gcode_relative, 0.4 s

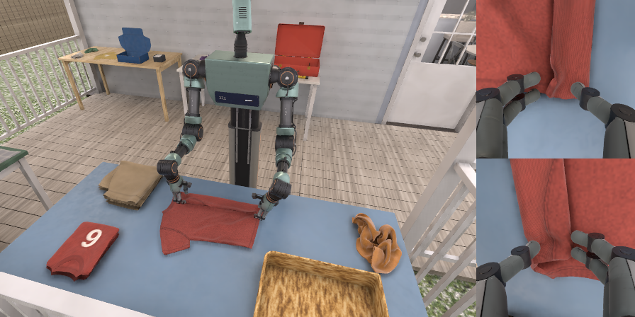R 463 -194 824, -23 12 -97, 97 0 -23, 38, tips 0 -28 145, 12 27 146, -12 27 146. L 466 197 823, -22 -36 -91, -97 0 24, 37, tips 0 28 145, 12 -26 146, -12 -27 146. Base. Camera 1315 284 1761, -78 -18 -59, -23 97 1

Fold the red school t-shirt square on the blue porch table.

T1 G91 G1 X15.7 Y0.0 Z28.1 A-1.4 B-5.9 C0.3 S37.7
T2 G91 G1 X18.0 Y4.5 Z28.4 A5.3 B-6.0 C-1.1 S37.4
